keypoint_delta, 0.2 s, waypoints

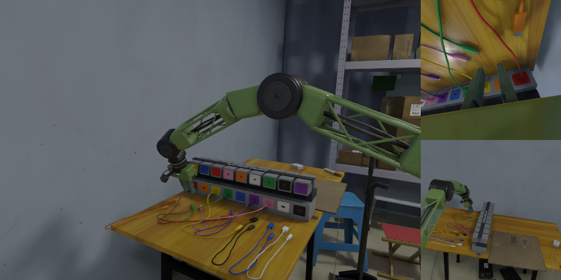R -78 421 1094, 27 91 31, -77 0 64, 26. Base. Camera 472, 0 18 98, 100 -1 0

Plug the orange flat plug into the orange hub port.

R458505505502500495505500498 B500500500
